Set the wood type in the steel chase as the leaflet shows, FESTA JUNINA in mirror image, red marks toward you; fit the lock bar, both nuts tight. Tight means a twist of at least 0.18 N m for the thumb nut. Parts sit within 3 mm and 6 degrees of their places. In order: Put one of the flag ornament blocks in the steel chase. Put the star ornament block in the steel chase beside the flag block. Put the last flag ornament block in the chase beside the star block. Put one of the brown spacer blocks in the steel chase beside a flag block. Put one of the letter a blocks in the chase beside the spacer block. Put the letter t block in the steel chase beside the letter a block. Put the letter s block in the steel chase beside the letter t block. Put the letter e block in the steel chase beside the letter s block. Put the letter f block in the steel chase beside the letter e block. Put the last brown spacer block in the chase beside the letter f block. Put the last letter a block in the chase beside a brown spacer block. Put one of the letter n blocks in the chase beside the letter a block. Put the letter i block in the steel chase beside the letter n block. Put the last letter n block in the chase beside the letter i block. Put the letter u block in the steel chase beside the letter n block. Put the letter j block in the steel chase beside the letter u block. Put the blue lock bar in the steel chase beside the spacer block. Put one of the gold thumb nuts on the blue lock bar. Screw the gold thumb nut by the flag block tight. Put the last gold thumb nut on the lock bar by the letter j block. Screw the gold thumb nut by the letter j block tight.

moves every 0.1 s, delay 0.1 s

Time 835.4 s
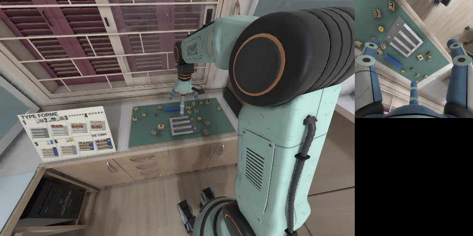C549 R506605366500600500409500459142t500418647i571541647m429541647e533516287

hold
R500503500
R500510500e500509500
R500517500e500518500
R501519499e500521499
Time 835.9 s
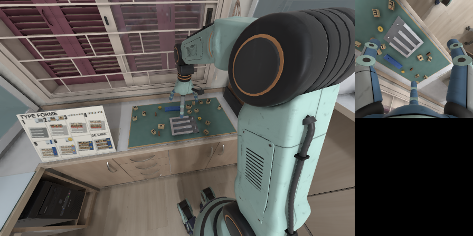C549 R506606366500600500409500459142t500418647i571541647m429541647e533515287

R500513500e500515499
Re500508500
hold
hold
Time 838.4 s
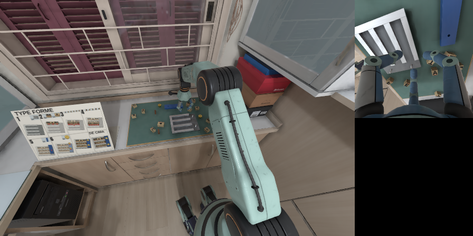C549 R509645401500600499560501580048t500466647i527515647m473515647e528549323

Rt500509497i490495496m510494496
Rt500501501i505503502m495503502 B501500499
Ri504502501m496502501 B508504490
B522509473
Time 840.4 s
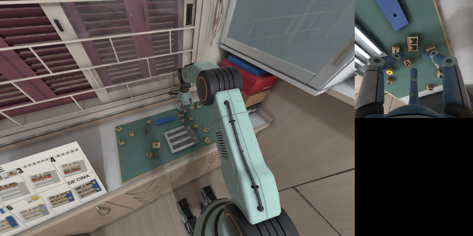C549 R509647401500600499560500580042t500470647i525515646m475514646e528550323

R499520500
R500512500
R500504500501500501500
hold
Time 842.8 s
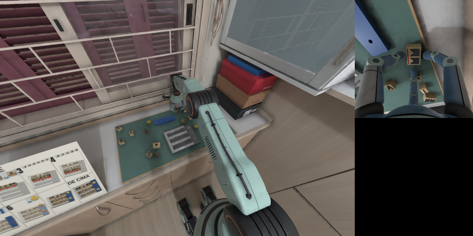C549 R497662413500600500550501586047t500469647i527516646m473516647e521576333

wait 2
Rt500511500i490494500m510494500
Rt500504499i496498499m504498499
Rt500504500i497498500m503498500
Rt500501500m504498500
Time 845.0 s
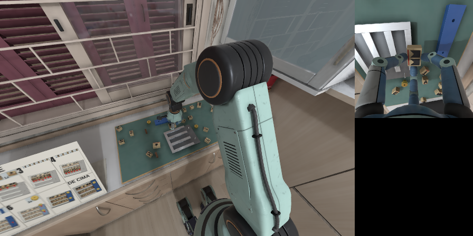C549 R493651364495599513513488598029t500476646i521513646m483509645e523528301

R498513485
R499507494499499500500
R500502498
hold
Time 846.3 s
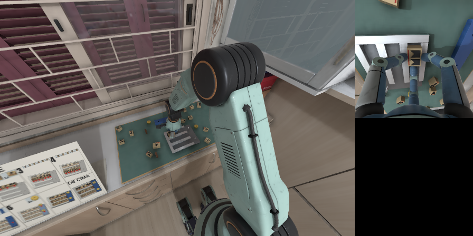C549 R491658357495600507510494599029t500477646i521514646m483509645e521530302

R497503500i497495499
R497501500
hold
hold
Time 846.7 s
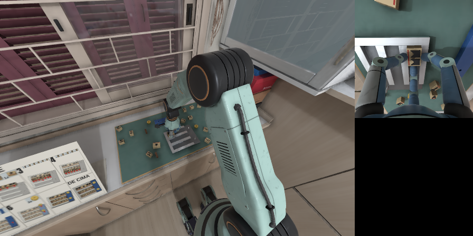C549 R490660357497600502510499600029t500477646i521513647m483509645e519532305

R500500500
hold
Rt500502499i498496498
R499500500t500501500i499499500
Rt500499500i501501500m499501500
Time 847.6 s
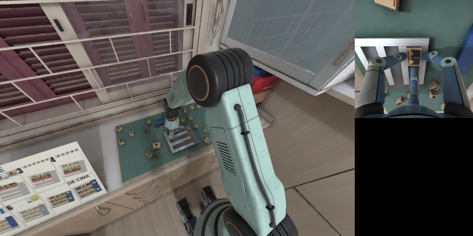C549 R490660357497600502510499600035t500473647i524515647m481511645e519532304

R492478494500495500500m496503501
R482475487500489500500
R468477476500475499500m497502501
R458485468499463498500m498501501
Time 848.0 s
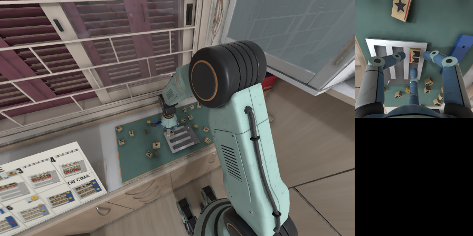C549 R484650353497600502496498600042t500471647i526515647m476514646e520527299

R456499467499461498500
R460511470500465499500
R469518477499475499500
R480517486499487500500
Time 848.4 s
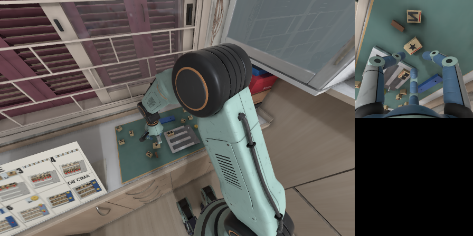C549 R467651339500600501445499583043t500471647i526515647m475515647e513527294

R490511494500495500500
hold
R501500500500500501500
R501500500
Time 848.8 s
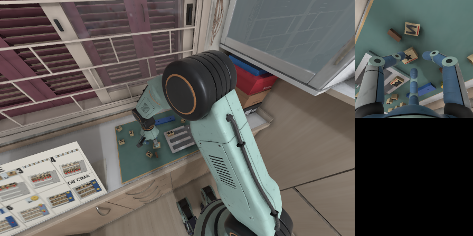C549 R463654336500600500438500579043t500471647i526515647m475515647e508530295

hold
R500501500t500498500i501501500m498501500
R500508499
R501515499t500498500
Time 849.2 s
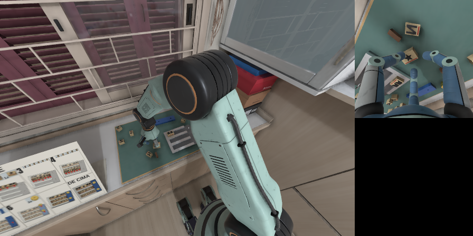C549 R463654336500600500438500579043t500471647i526515647m474515647e509530295

R501516500
R500513500
R500509500
hold
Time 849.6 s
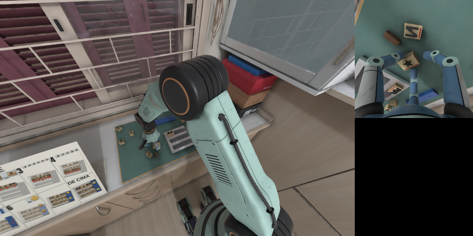C549 R463661336500600500438500579047t500469647i527516647m473516647e506533297

hold
R500500500
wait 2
Rt500511500i490494500m510494500
Rt500504499i496497499m504498499
Rt500504500i496498500m503498500
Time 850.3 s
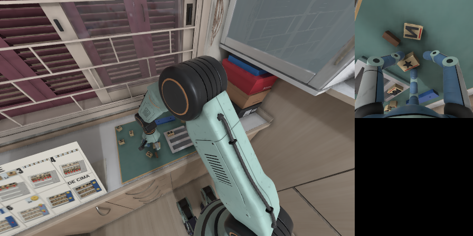C549 R463662336500600500438500579043t500471647i526515647m474515647e506533297

Rt500501499i499499499m501499499
Rt500505499i495497499m505497499
hold
R502494501500501500500
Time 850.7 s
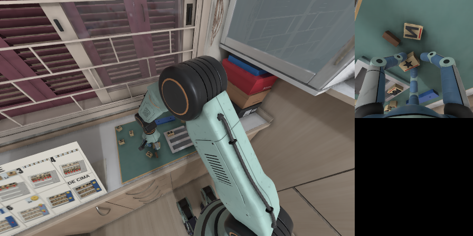C549 R463662336500600500438500579033t500475646i521512646m478513646e506533297

R505483503500503500500m503496499
R512476507500515500500
R519475512499535500500
R522479515499548501500
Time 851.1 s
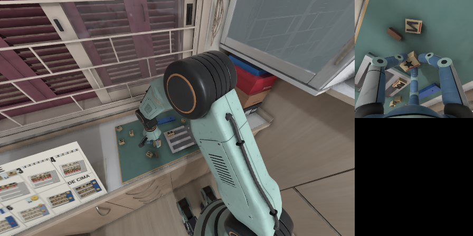C549 R466655338499600501447499585029t500476646i517510645m479513647e510530295

R523484515499552502500
R523490514499553502500
R522494514499552502500
R521497514500551502500
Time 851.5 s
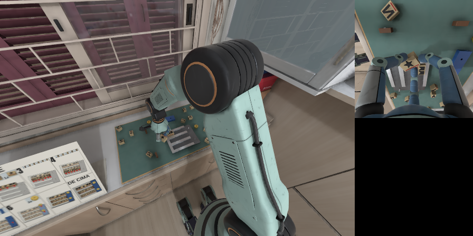C549 R475648344497600500520501598029t500476646i517510645m479513647e517526295

R521499513500552502500
R520500513500552503500
R520500513501551504500
R522501514501552504500
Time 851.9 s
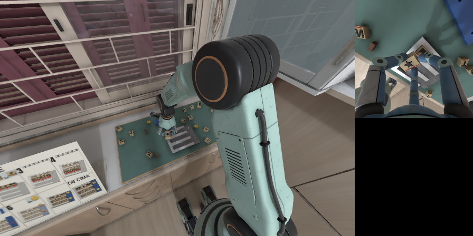C549 R485647350494600503584503554029t500476646i517510645m479513647e522524295

R523502514501553504500
R524505515501551504500
R527508517501550504500
R525513516501540503500
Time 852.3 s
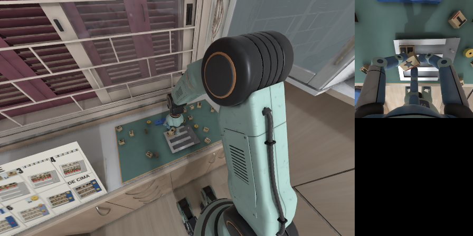C549 R495649357493599510597509478029t500476646i517510645m479513647e526523296

R518518512500523502500
R510516506500509501500m502495498
R504508503
hold
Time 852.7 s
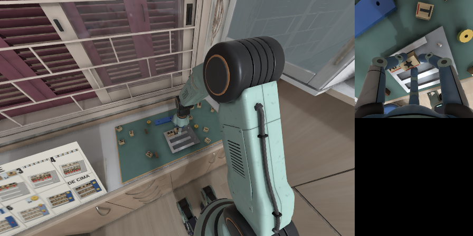C549 R503655362494599513581513442029t500476646i517510645m479513647e527527301

R500500500
hold
R499502499
R497505498498500499500
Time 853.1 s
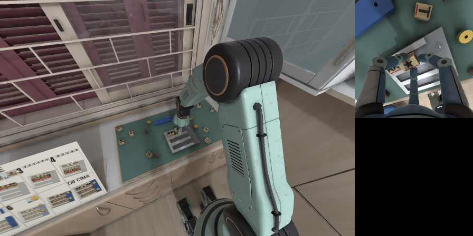C549 R503656362494599513581513442029t500476646i517510645m479512646e527527301

R496506498
R497504498499500500500
R499503499496500499500
R499504501492500497500
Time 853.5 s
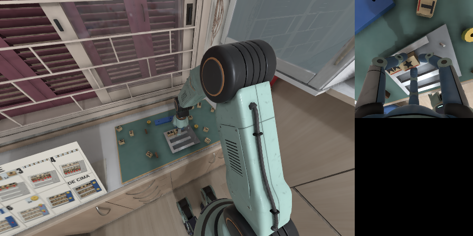C549 R502658361495599510581511442029t500476646i517510645m479512646e526528303

R498505503490500496500
R498505502492500497500
R497504500496500498500
R496502499
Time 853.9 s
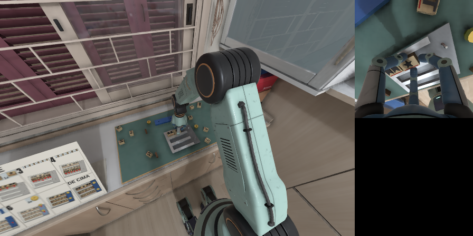C549 R501660362499600498581500441030t500475647i517510645m479512646e524533307

R496501499
hold
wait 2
R499500499t500502500m501498500
R498500499t500499500m500499500
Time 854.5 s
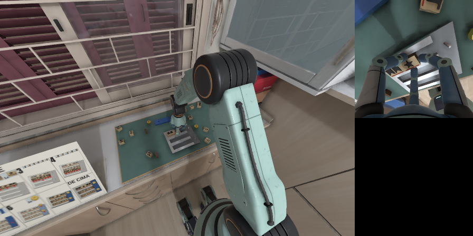C549 R500660362500600498581499441029t500476646i517510645m479513646e523533308

Rt500498500i502501500m498501500
R500498500t500496500i504502500m496502500
R501492501t500496500m496502500
R502486502i505503500
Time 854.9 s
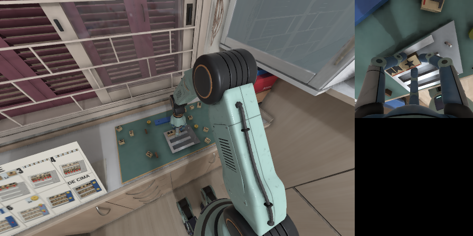C549 R500660361500600498581499441032t500474647i517510645m479514646e523533307

R507480509501498500500i505503501m499500500
R513476519503494499500
R522478533506488498500i503502501m499499500
R530483544508483497500
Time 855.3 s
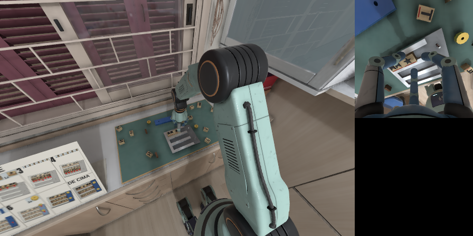C549 R503651366500600501583500445041t500471647i524514646m475515646e525530305

R534491550511479496500
R536497553513475494500
R536500553513473492500
R537501554514472490500
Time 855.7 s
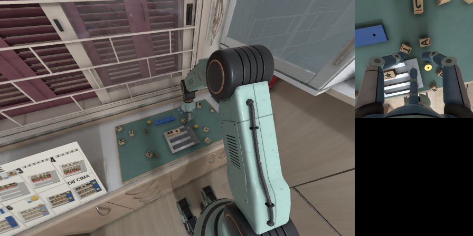C549 R517647387503599516596501473042t500471647i525515646m475514646e530532309

R536501553514474490500
R536502553513476489500
R532507548510481490500
R528512542508485491500
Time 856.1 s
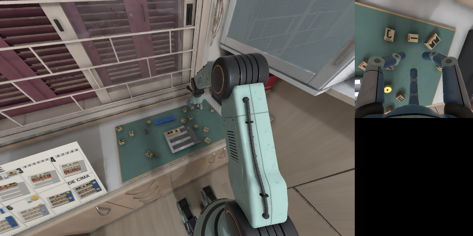C549 R533647412507593536599488512042t500471647i525515647m474514646e536539317

R522516532506490494500
R514515522504494497500
R507509511503497498500
hold
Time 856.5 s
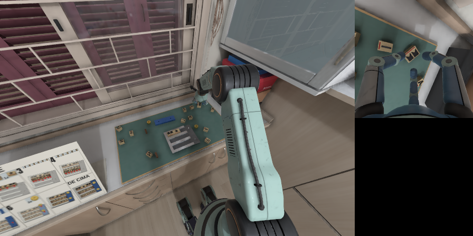C549 R542652425509589544594478526042t500471647i525515647m474514646e540549325

hold
hold
R500509508t500498500i502501500m498501500
R500516515
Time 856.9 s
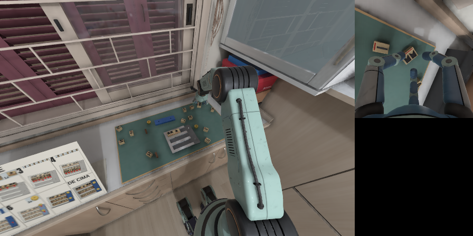C549 R543653427509588546593476527042t500471647i525515647m474514646e540550326

R500517512i502501500
R500513504
R500508500
R500503500
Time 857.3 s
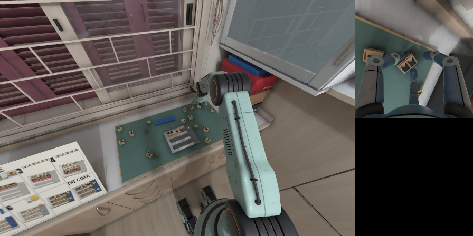C549 R543660431509588546593476527046t500469647i527516647m473515646e540557329

hold
hold
Rt500506500i495497500m505498500
Rt500504500i497498500m503499500
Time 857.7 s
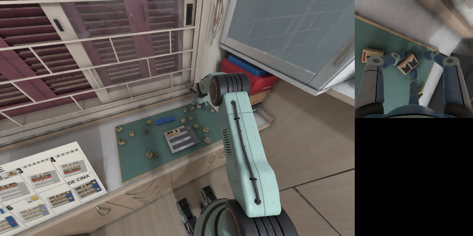C549 R543661431509588546593476527046t500469647i527516647m473515646e540557330

Rt500504499i495497499m504498499
Rt500505500i496498500m503498500
Ri496498500m503498500
Ri497498501m503498501
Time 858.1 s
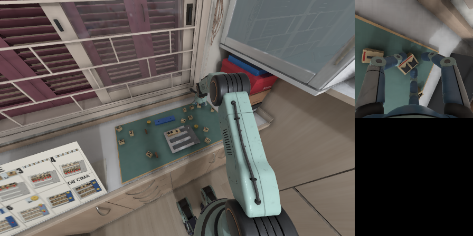C549 R543661431509588546593476527035t500475646i522513646m477513646e540557330

Rt500499500i496498500m499501500
Rt500503499i497498499m503498499
R500499499t500504498i497498498m504497498
R498489496500499500500t500505498
R495478490499496500500t500504499
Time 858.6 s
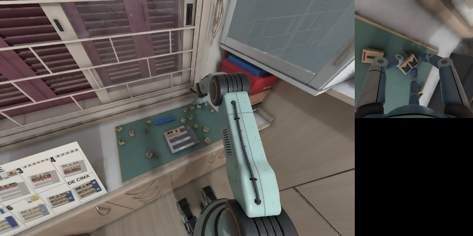C549 R543660431509588546593476527030t500477647i518510646m478514646e540557330

R488472476497483498500m504496499
R481473462495468496500
R479482458495461496500
R479492459495458497500
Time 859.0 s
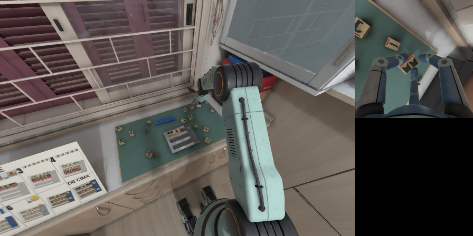C549 R538650421501590544583475550029t500478647i517510645m478514647e540544322

R480497461495456498500
R481499463497455499500
R481500462498452500500
R479501459500450501500
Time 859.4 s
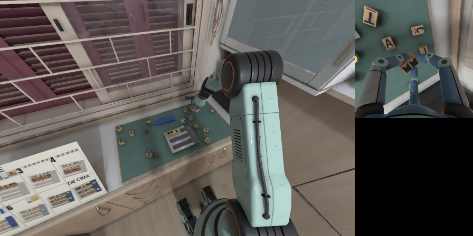C549 R529648404479592533534476591029t500477647i517510645m479514647e541536315

R477500457501447503500
R476501454502446504500
R475503452504449506500
R475505453504456506500m503495498
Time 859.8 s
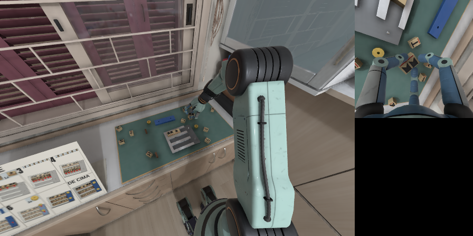C549 R519648384460591510462473589029t500477647i517510645m479514647e542533312

R477509459503467505500
R484516471501481504500
R492518484500492502500
R497511493
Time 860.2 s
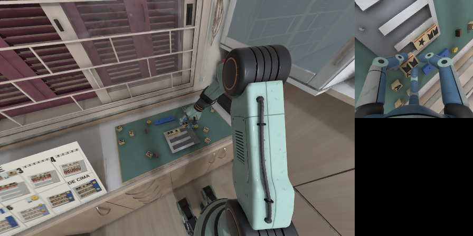C549 R509652366452588493427465559029t500477647i517510645m478514646e540533312

hold
hold
hold
R497503499501500500500
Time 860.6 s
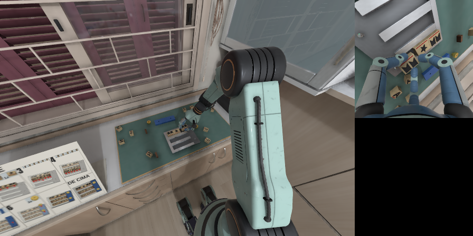C549 R508654365452587492426465557029t500477647i517510645m478513646e539534313

R495506497502500500500
R496505496
R498503497
R499503500495500498500
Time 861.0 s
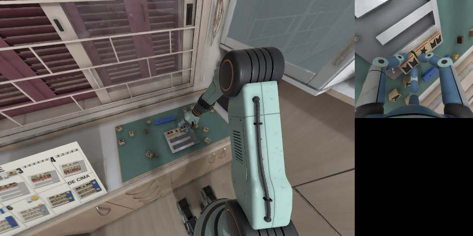C549 R507656363452588493426464557029t500477647i517510645m478513646e538534313

R498504503490500496500
R497505504491500496500
R497505502494500497500
R497503500
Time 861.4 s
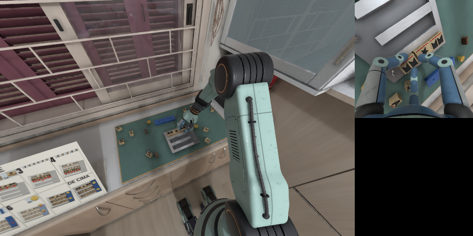C549 R506658364456588483424474560029t500477647i517510645m478513646e537537316

R496502499
R497501499
hold
hold
